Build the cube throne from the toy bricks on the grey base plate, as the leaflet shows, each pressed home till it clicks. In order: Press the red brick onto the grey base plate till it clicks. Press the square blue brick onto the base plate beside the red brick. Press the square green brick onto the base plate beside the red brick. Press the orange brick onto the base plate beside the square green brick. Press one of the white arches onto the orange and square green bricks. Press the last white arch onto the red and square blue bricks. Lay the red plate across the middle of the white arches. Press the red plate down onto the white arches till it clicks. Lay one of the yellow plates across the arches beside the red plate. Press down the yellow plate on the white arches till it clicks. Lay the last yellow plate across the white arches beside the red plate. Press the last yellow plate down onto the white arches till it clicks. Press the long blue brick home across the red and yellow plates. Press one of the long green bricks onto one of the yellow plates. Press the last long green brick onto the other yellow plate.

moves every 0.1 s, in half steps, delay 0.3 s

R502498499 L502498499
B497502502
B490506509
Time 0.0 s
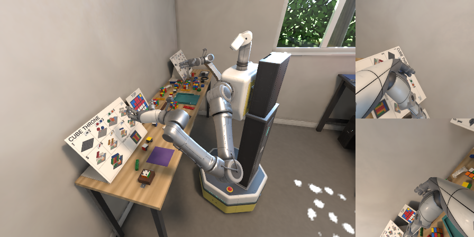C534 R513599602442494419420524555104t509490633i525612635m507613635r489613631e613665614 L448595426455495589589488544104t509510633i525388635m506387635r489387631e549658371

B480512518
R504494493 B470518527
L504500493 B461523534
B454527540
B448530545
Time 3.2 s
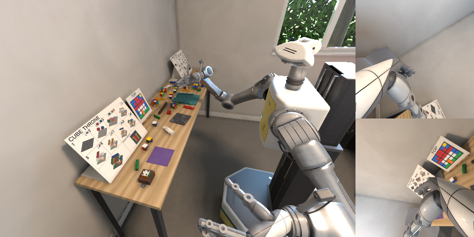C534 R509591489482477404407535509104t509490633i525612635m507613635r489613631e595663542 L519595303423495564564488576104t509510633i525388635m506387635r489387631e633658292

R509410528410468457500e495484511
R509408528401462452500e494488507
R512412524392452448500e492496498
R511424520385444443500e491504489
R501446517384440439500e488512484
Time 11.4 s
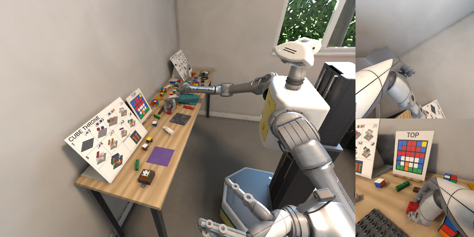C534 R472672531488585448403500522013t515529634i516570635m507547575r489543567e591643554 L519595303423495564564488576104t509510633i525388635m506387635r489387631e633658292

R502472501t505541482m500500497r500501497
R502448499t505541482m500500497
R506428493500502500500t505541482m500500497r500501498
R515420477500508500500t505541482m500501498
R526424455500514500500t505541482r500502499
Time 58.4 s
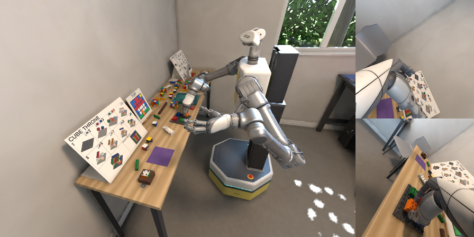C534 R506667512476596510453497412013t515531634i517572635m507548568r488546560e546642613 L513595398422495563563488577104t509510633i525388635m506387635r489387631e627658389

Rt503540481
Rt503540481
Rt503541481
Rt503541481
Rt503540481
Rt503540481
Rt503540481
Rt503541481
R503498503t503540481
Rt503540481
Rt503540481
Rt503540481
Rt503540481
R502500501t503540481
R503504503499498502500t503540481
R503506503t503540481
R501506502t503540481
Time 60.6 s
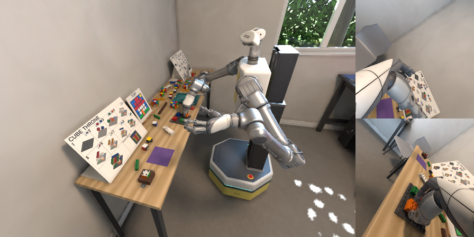C534 R506669513475596510454497411013t515531634i517572635m507548568r488546560e547644614 L513595398422495563563488577104t509510633i525388635m506387635r489387631e627658389

R504516501t503541481
R501516502t503540481
R502514501t503541481
R502510501t503541481
R501504502t503541481
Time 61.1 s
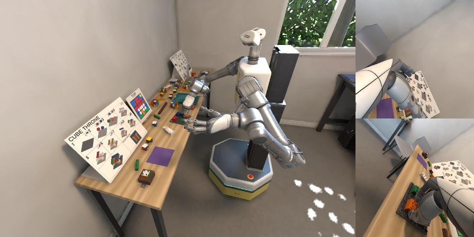C534 R506670513475596510454497411013t515531634i517572635m507548568r488546560e548645613 L513595398422495563563488577104t509510633i525388635m506387635r489387631e627658389

R503502503t505541480i507458479
R504502501t505541480
Rt505541481
Rt505541481
Rt505541481
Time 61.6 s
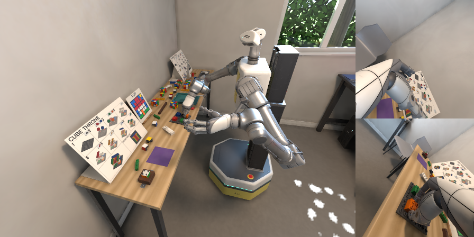C534 R506670513475596510454497411013t515531634i517572635m507548568r488546560e548645614 L513595398422495563563488577104t509510633i525388635m506387635r489387631e627658389

R502502501t505541481 Lm500501500
Rt505541481 Li497500500m499516499r500509501
Rt505541481 Li494500500m498543486r499540495
Rt505541481 Li493500500m500557462r500565467
Rt505541481 Li495500500m502543450r501554447
Rt505541481 Lm502519463r502525453
Rt505541481 Li499500500
Rt505541481 Lm500501495r500501493
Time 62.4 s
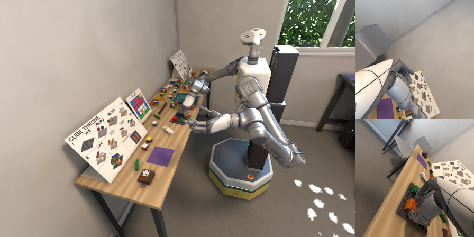C534 R506670513475596510454497411013t515531634i517572635m507548568r488546560e548645613 L513595398422495563563488577083t509510633i519387634m505434618r487433622e627658389

Rt505541481 Lr500499495
Rt505541481
Rt502522493i503477493 L498500506498500499500t501495501i500503501
R504500501t500501500i500499500 L488506511497502497500t501491501i499507501
Rt500499500i500501500 L472516525492502491500t502489501i500509501
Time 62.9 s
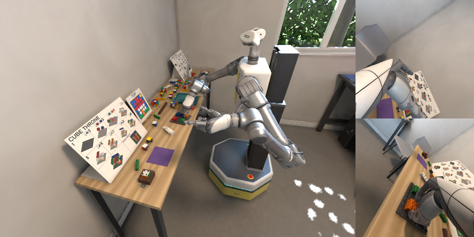C534 R506670513475596510454497411013t515531634i517572635m507548568r488546560e548645613 L513595398422495563563488577074t509510633i517388634m507453580r489458574e627658389

R501498502 L455528539487504488500t502490500i500510500
R501490502i500500499 L444538550482506484500t501491500i500509500
R502478501t500500499i500500499 L434542556480506482500t502491500i500510500
R501454502498500499500t499496500i500504500m500500501r500500501 L430544561479506479500t502490500i500510500
R502428509499500498500t499491500i500507501m500499506r500498505 L431546563477504479500t500498500i500503500
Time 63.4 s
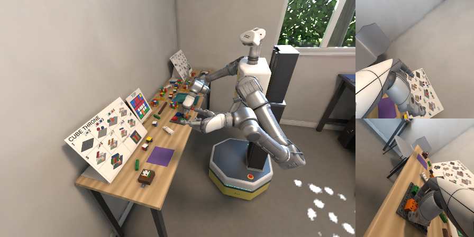C534 R506670513475596510454497411016t515529634i517574636m507548568r488546560e548645613 L507599403423503564564489576056t511498634i516399636m507453580r489457572e624655386

R502416528497506495500t499493500m500498508r501497507 L435548566475504478500t501483498i501517498m500500498r500500498
R502418557495512490500t499497500i499502500m500499508r501498507 L440550568475506478500t500501500i500502500m500500501r500500499
R501438584492518485500i499498499m500500506r500499505 L446552572475506478500t500501500i499500500m500500501r500500501
R502464601491522483500i500498500r500500504 L452554578473506478500t499505500i499495500m500500501r500500501
R503480611489524480500i500499500m500500502 L462556581472506475500i500499500
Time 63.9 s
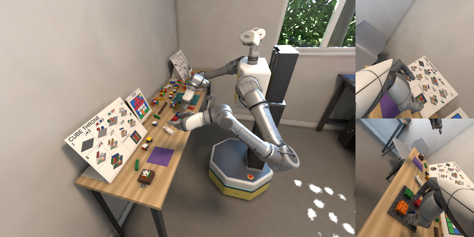C534 R506657515477597509452497412026t514522634i517581636m507547573r489544565e545636615 L488613419430529565566492575035t513485634i517414635m507453580r489457571e606645375

R502486613487526480500 L474556580470506475500
R502488613487526482500 L488558582469506476500
R504488614486526483500 L500558585471504477500
R504488614484524483500 L507560583472504475500e377434520
R502488615484524483500 L510562580472504475500e371470541
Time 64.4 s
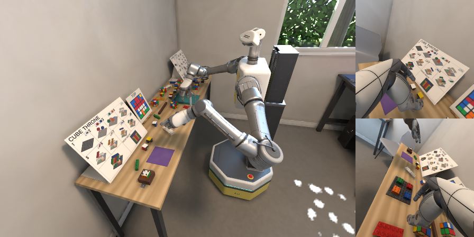C534 R506647541494600502435497424025t514522634i516579635m507547580r489543571e556631635 L477630439443557558569496572036t513485634i516413635m507453580r489457571e581629369

R502488613484526485500 L512566574473504479500e382520553
R505488612483526487500 L510568565480504484500e409556555
R505488612481524486500 L509560548487504488500
R504488614481524486500 L507544527
R506488614481526488500 L505526512
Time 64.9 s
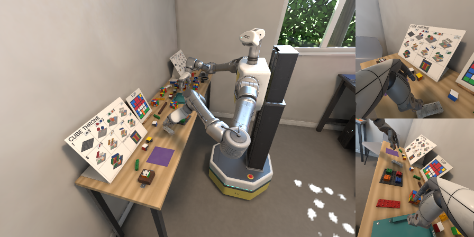C534 R507644571507599487419498441025t514522634i516579635m507547580r489543571e577629654 L478648459458580542571501571036t513485634i516413635m507453580r489457571e550619377

R507488612482526491500
R507488612482526491500
R504490614479524492500
R506490614479524492500 L502500501
R507490612479526494500
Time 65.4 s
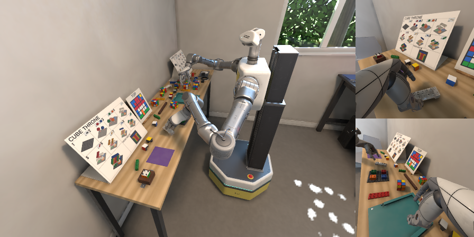C534 R509641600513593467407499462025t514522634i516579635m507547580r489543571e599625665 L479659466463585538572501569036t513485634i516413635m507453580r489457571e543628383

R506490608479526494500
R508490602480524496500
R507492583484518497500
R505494556490512497500
R502496528496506499500
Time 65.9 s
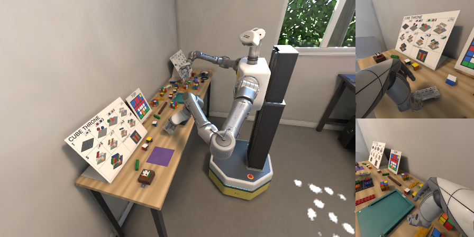C534 R510638630508584446401500485025t514522634i516579635m507547580r489543571e615622669 L479659466463585538572501569036t513485634i516413635m507453580r489457571e543628383

R502498509
hold
hold
hold
hold
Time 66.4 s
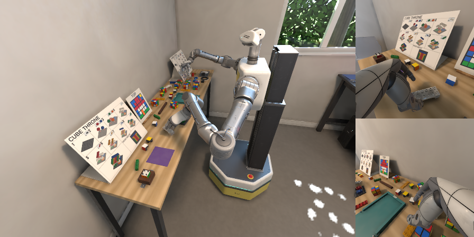C534 R510637643504578438400500495025t514522634i516579635m507547580r489543571e619622670 L479659467463585538572501569036t513485634i516413635m507453580r489457571e543628383

R501498496 L502498499
hold
R501498496
L502498499
hold
L500500500t500499500i500502500
L494506507t501496500i500505500
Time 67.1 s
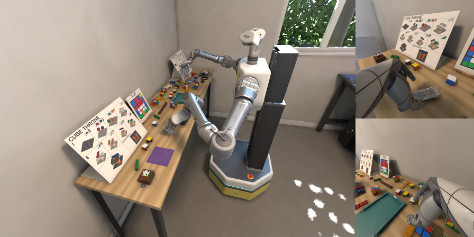C534 R510637642504579438400500495025t514522634i516579635m507547580r489543571e618622670 L479659466463585538572501569036t513485634i516413635m507453580r489457571e543628383

L485518514i500505500
L479536521500502500500i500505500
L476550524t500498500i500505500
L482548518t500498500i500505500
L491536508t501497500i500505500
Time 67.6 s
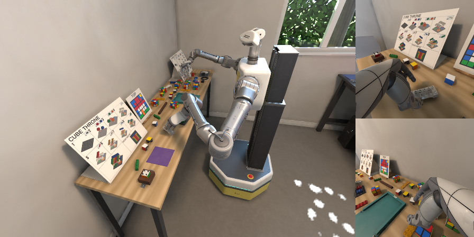C534 R510637642504579438400500495025t514522634i516579635m507547580r489543571e618622670 L477662469463585538572501569030t513482634i516418635m507453580r489457571e541631385

L500518500t501496500i500505500
Li500505500
Lt501496501i500505500
Li500505500
Lt501496500i500506500
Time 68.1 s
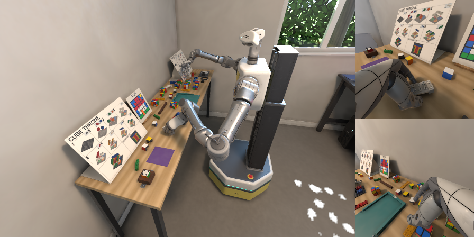C534 R510637642504579438400500495025t514522634i516579635m507547580r489543571e618622670 L474671472463585538573501569022t514478634i517426636m507453580r489457571e540638389

Li500501500
Lt501482496i502516495m500500498r500500498
Lt503467489i505531486m500500496r500500497
Lt505456481i508542477r500500497
Lt505457481m500500497r500500497
